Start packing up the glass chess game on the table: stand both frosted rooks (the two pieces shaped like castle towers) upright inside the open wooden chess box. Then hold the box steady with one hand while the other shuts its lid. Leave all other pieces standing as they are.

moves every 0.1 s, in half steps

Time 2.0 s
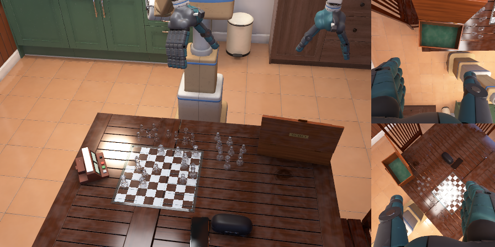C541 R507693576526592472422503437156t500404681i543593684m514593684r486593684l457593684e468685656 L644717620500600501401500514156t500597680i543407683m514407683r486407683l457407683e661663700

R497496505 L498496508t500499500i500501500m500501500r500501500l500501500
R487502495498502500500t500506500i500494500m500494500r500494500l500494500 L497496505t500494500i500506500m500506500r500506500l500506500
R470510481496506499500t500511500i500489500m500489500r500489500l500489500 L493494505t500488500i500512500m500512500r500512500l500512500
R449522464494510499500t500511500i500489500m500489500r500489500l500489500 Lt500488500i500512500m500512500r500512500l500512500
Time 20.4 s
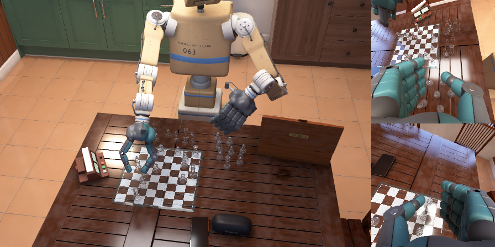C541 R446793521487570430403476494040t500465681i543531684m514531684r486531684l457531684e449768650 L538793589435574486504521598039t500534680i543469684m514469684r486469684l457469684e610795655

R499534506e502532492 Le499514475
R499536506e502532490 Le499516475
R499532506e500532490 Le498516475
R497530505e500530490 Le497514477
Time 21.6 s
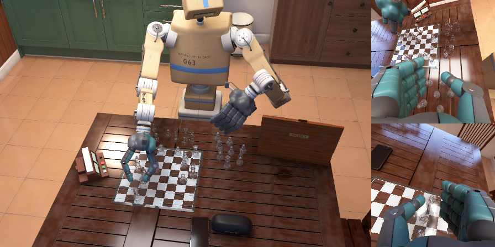C541 R445807522487570429403476494040t500465681i543531684m514531684r486531684l457531684e448786648 L538793589435574486504522598039t500534680i543469684m514469684r486469684l457469684e613800648

R499500504
R495514497
R491530488
R487540485498498498500
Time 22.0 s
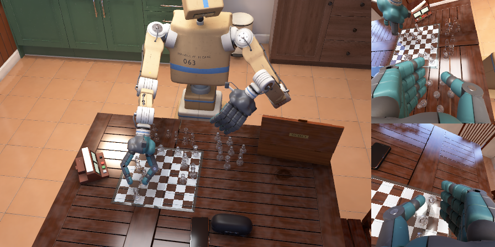C541 R445810520487570430403476494040t500465681i543531684m514531684r486531684l457531684e448784648 L538793589435574486504522598039t500534680i543469684m514469684r486469684l457469684e613800648

R487542487
R487538493
R494528499
R497522503
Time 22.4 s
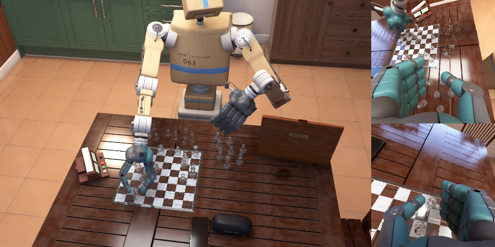C541 R443819516488570429403477494040t500465681i543531684m514531684r486531684l457531684e448782647 L538793589435574486504522598039t500534680i543469684m514469684r486469684l457469684e613800648

R498520508
R498510508
hold
R500494508
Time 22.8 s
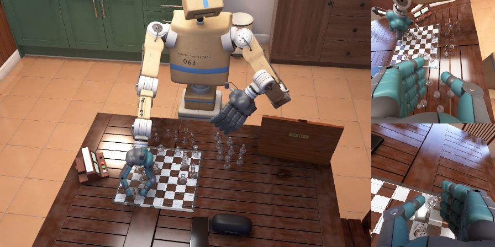C541 R442822516488569429403477494040t500465681i543531684m514531684r486531684l457531684e449782647 L538793589435574486504522598039t500534680i543469684m514469684r486469684l457469684e613800648

hold
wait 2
Rt500506500i500495500m500495500r500495500l500495500
hold
Ri500495500m500495500r500495500l500495500
